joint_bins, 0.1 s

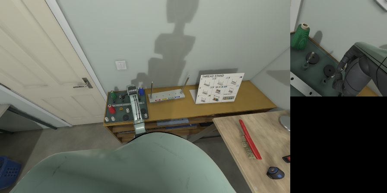R joints -37 17 94 0 -69 0, 571 400 103, 8 6 -100, 79 61 10, 0, tips 22 42 128, 25 64 130, 8 52 85, -13 49 75. Torso joints 744. Base. Head 24 54. Camera 97 30 865, 54 24 -81, 41 -91 0

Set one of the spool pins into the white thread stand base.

128 128 130 128 126 128 0 128 128 128 128 128 128 128 128 127 128 128 127 128 128 128 128 128 128
